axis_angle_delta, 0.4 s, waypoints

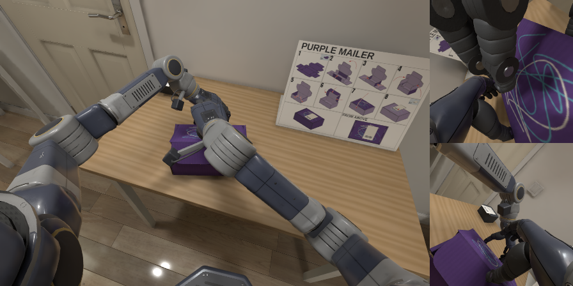R 479 131 954, 41 14 -90, 77 48 42, 82, tips 15 -2 125, 21 95 126, 4 94 126, -13 95 122, -28 95 107. L 592 134 851, 0 0 -100, -25 97 0, 77, tips 15 0 124, 21 -92 125, 4 -92 125, -12 -93 121, -27 -91 108. Base. Head 12 52. Camera 107 17 1384, 60 13 -79, 21 -98 0

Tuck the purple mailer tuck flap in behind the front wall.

right position: -1.0 -0.2 0.2; rotation: 0.27 -0.96 0.11 0.7; gripper: 6.6; thumb: 0.0 1.1 0.0; index: 0.0 -1.0 0.0; middle: 0.0 -0.7 -0.1; ring: 0.0 -1.1 0.0; little: 0.1 -0.9 0.2
left position: 0.8 0.2 0.0; rotation: 0.51 -0.16 -0.85 0.1; gripper: 4.4; thumb: 0.0 -1.8 0.0; index: 0.0 1.5 0.0; middle: 0.0 1.4 0.0; ring: 0.0 1.4 0.0; little: 0.0 1.1 0.1
base: 0.0 0.0 0.0
head: -0.4 -0.1
